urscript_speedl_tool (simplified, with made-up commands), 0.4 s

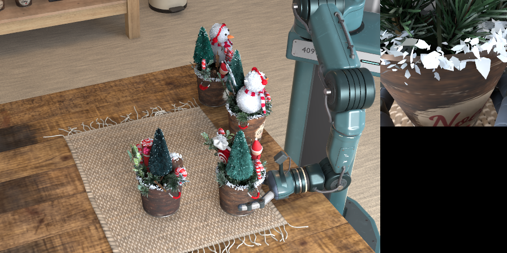R 127 981 1094, -98 12 -15, -15 0 99, 87, tips 0 -52 123, 10 50 123, -10 48 124. Camera 1021, 1 59 81, 100 -2 0

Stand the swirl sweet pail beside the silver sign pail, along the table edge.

speedl(in_tool([0.017, -0.001, -0.002, 0.00, 0.00, 0.00]), a=5)
rq_move(87)
set_thumb([0.000, 0.023, -0.004])
set_index([0.000, -0.023, -0.002])
set_middle([0.000, -0.024, -0.004])
